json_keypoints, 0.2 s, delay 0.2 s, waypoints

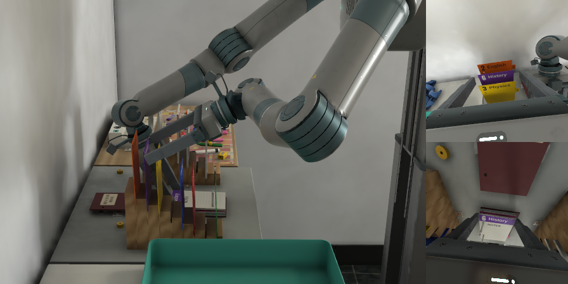R 561 7 37, -45 2 -89, -4 -100 0, 104. L 597 189 244, 88 -1 -47, -1 -100 0, 128. Base. Camera 477 1567 760, -1 -94 -34, -100 1 1
{"right": {"points": [615.8, 4.9, 143.8, 563.7, 69.1, 37.0, 559.0, -54.7, 36.7]}, "left": {"points": [491.8, 189.8, 300.9, 597.0, 115.1, 244.3, 597.9, 262.9, 243.9]}, "base": [0.0, 0.0, 0.000]}

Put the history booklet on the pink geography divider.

{"right": {"points": [616.7, 4.7, 143.8, 564.9, 80.9, 37.1, 559.3, -66.9, 36.8]}, "left": {"points": [491.8, 190.2, 300.9, 597.3, 131.4, 244.6, 598.0, 247.2, 244.1]}}
